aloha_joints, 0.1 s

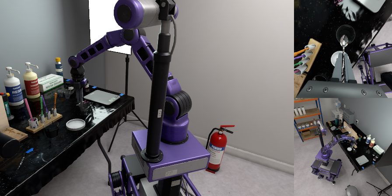R joints -27 41 21 85 -21 55 -104, 457 374 885, 7 -1 -100, -34 -94 -2, 5. Torso joints 64. Camera -674 419 1444, 84 -34 -43, -34 -94 7
[-0.478, 0.721, 0.373, 1.491, -0.364, 0.953, -1.822, 0.07, 0.064]

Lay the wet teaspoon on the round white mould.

[-0.572, 0.637, 0.357, 1.658, -0.493, 0.824, -1.796, 0.00, 0.064]
